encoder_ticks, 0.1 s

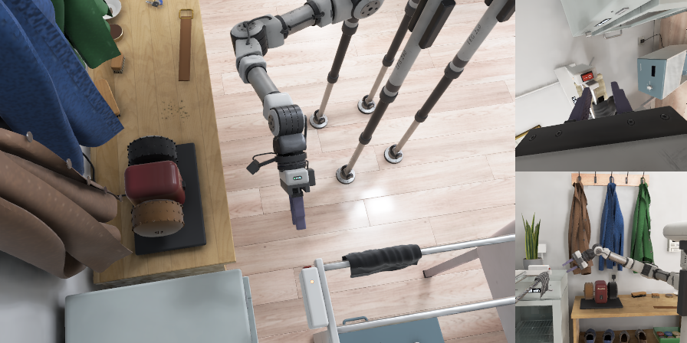R joints -1 89 -66 89 -104 55 -77, 681 559 1177, 18 85 -49, -10 -48 -87, 36. Torso joints 657. Camera 877 770 2147, -15 -34 -93, -93 36 1
2033,3055,1297,3056,861,2670,1167,36,657

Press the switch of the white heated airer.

2077,3047,1313,3113,873,2694,1172,76,658
